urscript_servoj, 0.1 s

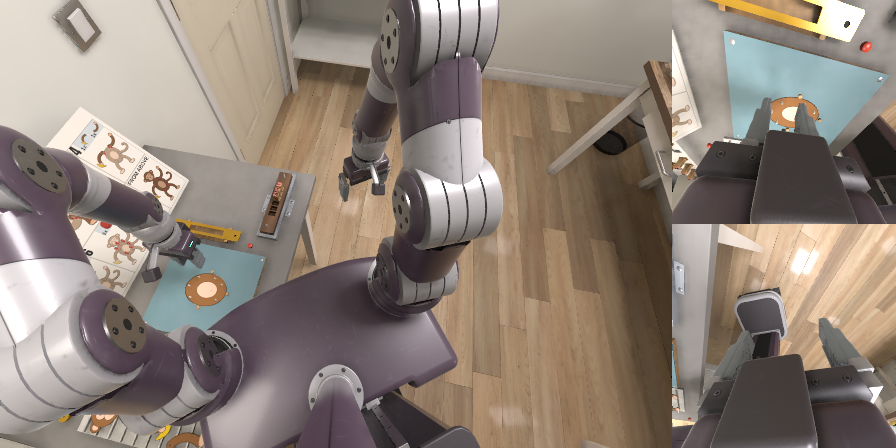R joints 12 10 28 122 0 20 -12, 332 -247 124, 0 0 -100, 0 -100 0, 94. L joints 4 11 43 108 -8 23 -30, 337 221 82, -9 5 -99, -54 -84 1, 36. Torso joints 769. Base. Camera -3 -25 762, 38 -17 -91, -40 -92 0
servoj([0.2109, 0.1816, 0.4819, 2.1358, 0.0020, 0.3435, -0.2129]) # right
rq_move(0) # right
servoj([0.0751, 0.1987, 0.7517, 1.8826, -0.1380, 0.3955, -0.5196]) # left
rq_move(158) # left
set_torso([0.769])
set_base([0.000, 0.000, 0.0000])

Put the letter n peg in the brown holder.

servoj([0.2096, 0.1819, 0.4818, 2.1354, -0.0018, 0.3433, -0.2080]) # right
servoj([0.2566, 0.1664, 0.7694, 1.9317, -0.2182, 0.3443, -0.6162]) # left
set_base([0.000, 0.000, 0.0002])
